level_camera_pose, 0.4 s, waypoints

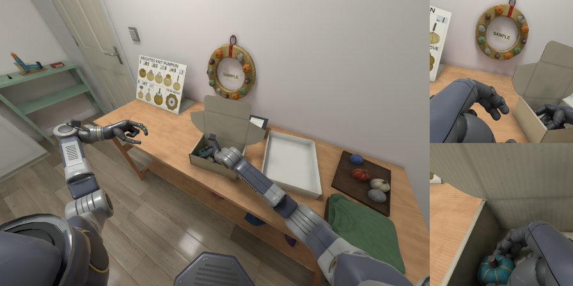R -59 566 471, -75 64 17, 37 20 91, 30, tips 14 23 125, 24 68 126, 7 68 126, -10 41 65, -22 39 58. L -314 424 446, 85 50 -19, -34 23 -91, 35, tips 15 -22 124, 24 -71 125, 6 -72 125, -10 -40 66, -21 -39 60. Base. Camera 1398, 0 72 70, 100 0 0
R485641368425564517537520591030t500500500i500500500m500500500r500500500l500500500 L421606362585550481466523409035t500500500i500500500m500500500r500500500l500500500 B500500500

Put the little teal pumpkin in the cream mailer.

R486641368425564517537520591031t500498500i500504500m500504499 Ll500500501
